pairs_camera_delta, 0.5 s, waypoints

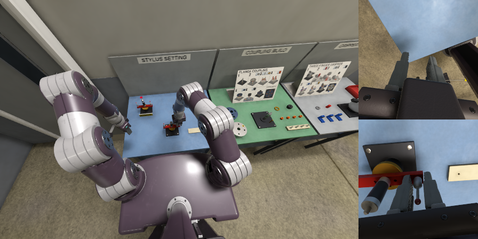R -3 38 952, 1 51 86, 97 -20 11, 22. L -340 75 781, 0 50 87, 88 41 -23, 34. Base. Camera 1794, 0 -50 -86

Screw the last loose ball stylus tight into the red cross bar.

R: position x=-1 y=+0 z=+0 grip=-22 | L: position x=+0 y=+0 z=+0 | base forward=+0 left=+0 turn_left=+0.0
